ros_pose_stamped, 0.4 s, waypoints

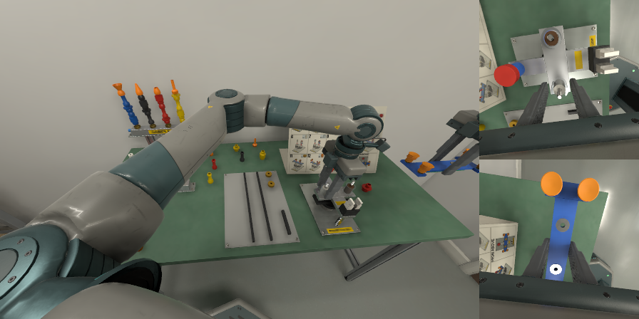R 767 -388 197, 0 0 -100, -86 -50 0, 37. L 583 -75 114, -1 0 -100, -86 -51 0, 45. Base. Head 26 42. Camera 133 34 578, 66 33 -67, 44 -90 0
right_pose: {position: {x: 0.7673, y: -0.3879, z: 0.1970}, orientation: {x: -0.867, y: 0.498, z: -0.001, w: 0.001}}
right_gripper: {position: 0.0375}
left_pose: {position: {x: 0.5834, y: -0.0751, z: 0.1139}, orientation: {x: 0.869, y: -0.495, z: -0.002, w: 0.001}}
left_gripper: {position: 0.0450}
base: {forward: 0.0000, left: 0.0000, turn_left: 0.000}
head: {pan: 0.453, tilt: 0.733}

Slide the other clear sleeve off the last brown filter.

right_pose: {position: {x: 0.7672, y: -0.3881, z: 0.1981}, orientation: {x: -0.867, y: 0.499, z: -0.002, w: 0.001}}
right_gripper: {position: 0.0255}
left_pose: {position: {x: 0.6274, y: -0.1518, z: 0.1152}, orientation: {x: 0.869, y: -0.495, z: 0.000, w: 0.000}}
